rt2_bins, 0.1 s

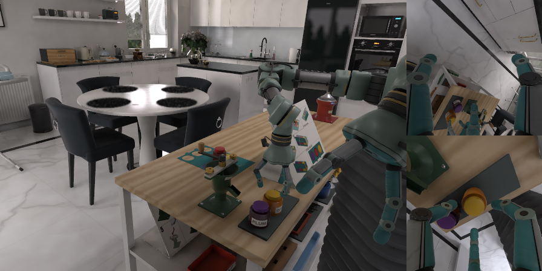R 407 -115 109, 0 0 -100, -96 28 0, 72, tips 0 -44 147, 38 22 147, -38 22 147. L 480 283 331, 54 8 -84, 76 39 52, 142, tips 0 82 147, 71 -41 147, -71 -41 147. Base. Camera 713 624 566, -9 -93 -36, -100 8 3

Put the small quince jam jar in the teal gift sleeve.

0 128 128 128 128 128 128 124 128 128 128 128 128 128 128 128 128 128 128 128 128 128 128 0 128 128 128 128 128 128 128 128 128 128 128 128
